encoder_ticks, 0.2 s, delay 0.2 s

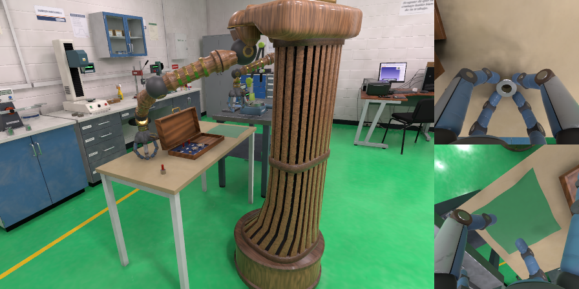R joints 47 90 -111 106 84 -70 25, 647 -231 200, 0 -1 -100, 82 58 0, 60, tips 0 -40 179, 146 0 157, 0 40 179, -146 0 158. L joints 67 73 -114 73 80 -62 -10, 648 582 19, 0 0 -100, -93 38 0, 38, tips 0 29 179, 32 0 178, 0 -29 179, -31 0 178. Torso joints 467. Base. Camera -815 1125 641, 74 -57 -35, -62 -78 -4
2587,3073,788,3255,3000,1249,2330,60,0,-40,179,146,0,157,0,40,179,-146,0,158,2813,2884,749,2879,2957,1338,1931,38,0,29,179,32,0,178,0,-29,179,-31,0,178,467,0,0,2048

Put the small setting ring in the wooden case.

2588,3073,788,3257,2999,1249,2331,60,0,-40,179,147,0,157,0,40,179,-145,0,158,2826,2898,754,2909,2957,1325,1943,21,0,15,172,16,0,171,0,-12,170,-16,0,171,467,0,0,2048
